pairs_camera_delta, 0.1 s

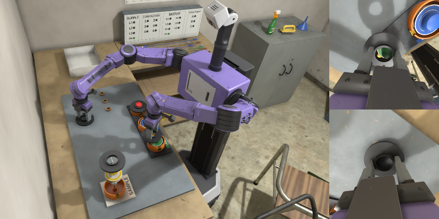R -449 41 1424, -9 72 68, -89 -36 27, 50. L -62 115 1269, -10 73 68, 44 -58 69, 50. Base. Camera 1078, 9 -73 -68

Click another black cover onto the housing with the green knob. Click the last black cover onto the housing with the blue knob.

R: position x=+0 y=+0 z=+0 rotation rx=+0.0 ry=-0.1 rz=+0.1 grip=-10 | L: position x=+23 y=+6 z=+12 rotation rx=+0.2 ry=+0.4 rz=-0.4 grip=-10 | base forward=+0 left=+0 turn_left=+0.0
